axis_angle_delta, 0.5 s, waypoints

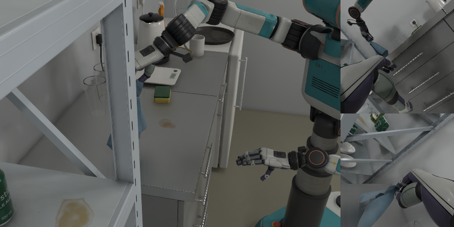R 737 -201 1113, 24 -19 -95, 97 -2 25, 0, tips 17 54 115, 22 65 123, 4 49 119, -13 53 120, -28 56 107. L 384 -9 779, 43 -43 -80, -56 56 -61, 93, tips 15 10 122, 21 -103 119, 4 -105 123, -13 -106 119, -28 -102 98. Camera 1181 702 1635, -46 -72 -52, -85 53 1

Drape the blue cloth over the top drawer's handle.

right position: -9.1 3.9 4.9; rotation: 0.80 -0.07 -0.59 20.0; thumb: 0.5 2.3 -1.7; index: -0.2 -2.9 -1.1; middle: 0.0 -0.3 -0.2; ring: 0.0 0.1 0.0; little: 0.0 0.1 0.0
left position: 0.0 0.0 0.0; thumb: 0.0 0.0 0.0; middle: -0.1 0.0 0.0
